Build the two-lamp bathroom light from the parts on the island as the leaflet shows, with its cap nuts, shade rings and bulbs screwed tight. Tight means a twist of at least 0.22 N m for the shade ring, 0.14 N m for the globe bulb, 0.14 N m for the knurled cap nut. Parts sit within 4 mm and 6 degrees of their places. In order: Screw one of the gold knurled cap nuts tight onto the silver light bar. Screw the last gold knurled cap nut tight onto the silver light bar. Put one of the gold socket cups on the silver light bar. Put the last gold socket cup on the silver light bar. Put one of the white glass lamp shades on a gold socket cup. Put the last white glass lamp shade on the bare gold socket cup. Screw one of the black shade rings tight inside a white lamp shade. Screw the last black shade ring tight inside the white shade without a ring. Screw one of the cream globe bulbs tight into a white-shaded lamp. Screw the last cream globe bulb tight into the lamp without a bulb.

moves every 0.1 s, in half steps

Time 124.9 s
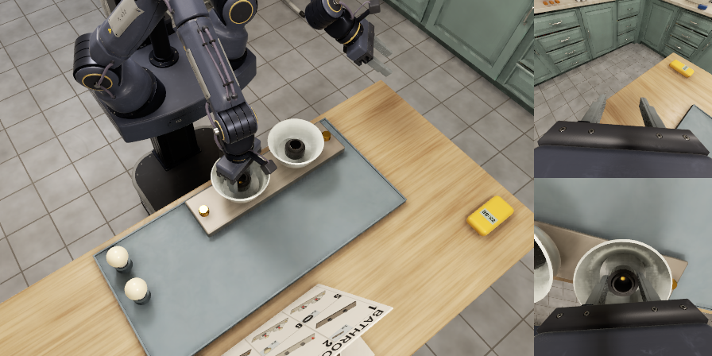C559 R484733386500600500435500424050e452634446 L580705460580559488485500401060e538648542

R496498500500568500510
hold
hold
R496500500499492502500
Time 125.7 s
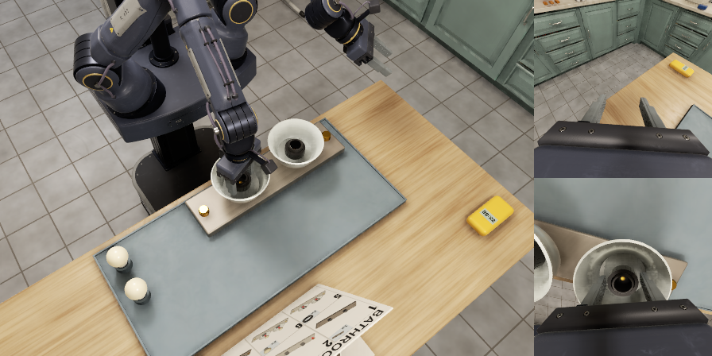C559 R484733386500600500453500412060e452634445 L580705460580559488485500401060e538648541

R499498502500384500500e472480469
R499498502500386500500
R496498502500386500500
R496498502501384498500
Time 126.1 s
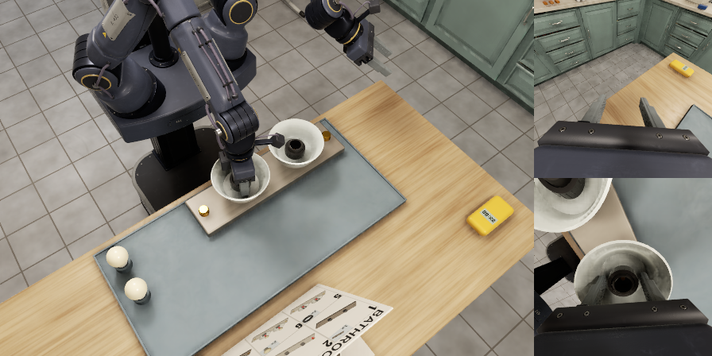C559 R484732386500600500534500406060e446630439 L580705460580559488485500401060e538648542

R496498502501384498500
R496498502500386500500
R496498502500384500500
R496498502500386500500
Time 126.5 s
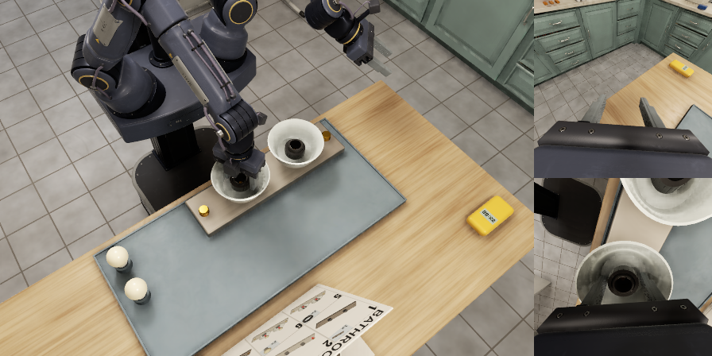C559 R484732387500600500593500463060e439627430 L580705460580559488485500401060e538648542

R496500500500386500500
R496500500500388500500
R496498500500386500500e478500468
R497498501500384500500
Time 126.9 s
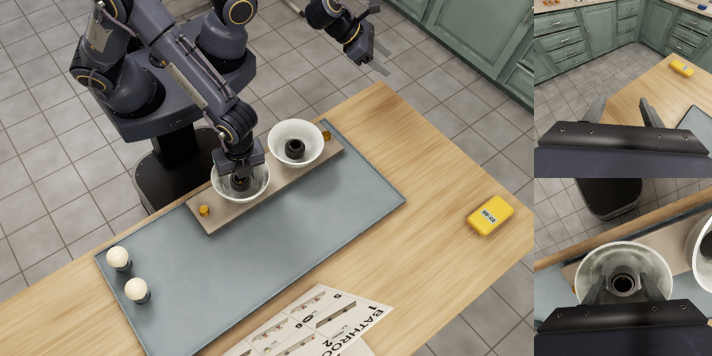C559 R484732387500600500590500544060e433626423 L580705460580559488485500401060e538648542

R497500501500386500500
R496498500500386500500
R496498500500386500500
R497498501500384500500
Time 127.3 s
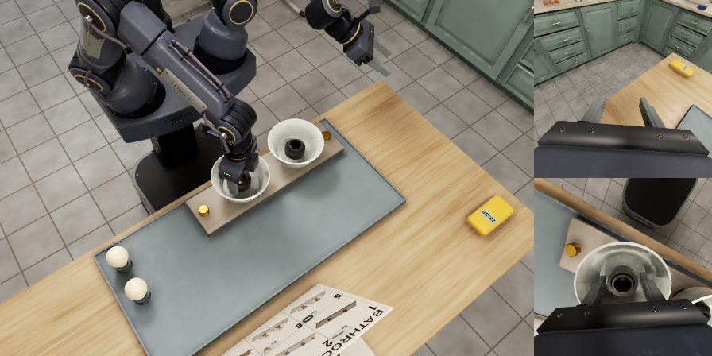C559 R483732387500600500529500596060e428626416 L580705460580559488485500401060e538648542

R498500499500384500500
R498498499500386500500
R497498501500386500500
R497498501500386500500
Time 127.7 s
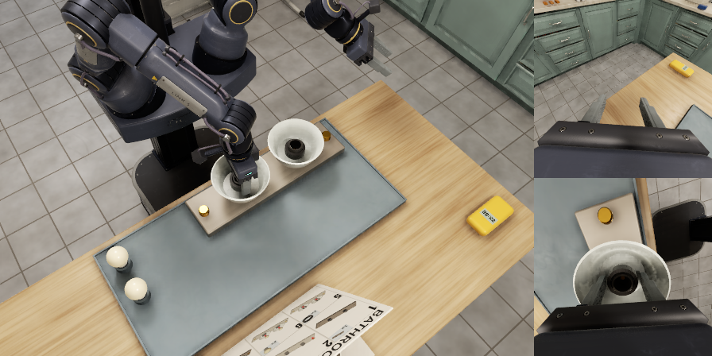C559 R484732386500600500448500585060e423628409 L580705460580559488485500401060e538648542

R497500501500386500500e488510474
R498500499500384500500
R497500501500386500500
R497500501500384500500
